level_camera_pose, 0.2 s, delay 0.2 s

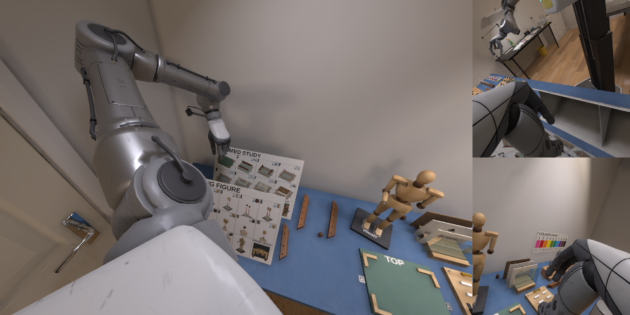R 563 470 45, 26 85 45, 89 -40 23, 42, tips 14 21 134, 26 79 135, 7 80 135, -11 44 71. L -83 488 554, -11 99 -4, -58 -3 82, 16, tips 15 -28 134, 17 -74 135, 7 -47 81, -11 -44 71. Base. Head 57 42. Camera 803, 0 67 74, 100 0 0
R641618261526585545589460523042t500500500i500500500m500500500r500500500 L479622388489599496442497582016t500500500i500500500m500500500r500500500 B500500500 E500500

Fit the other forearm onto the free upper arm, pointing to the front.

Rt500501499i501501500r499500499 L461622395503600501467500594015m500500499
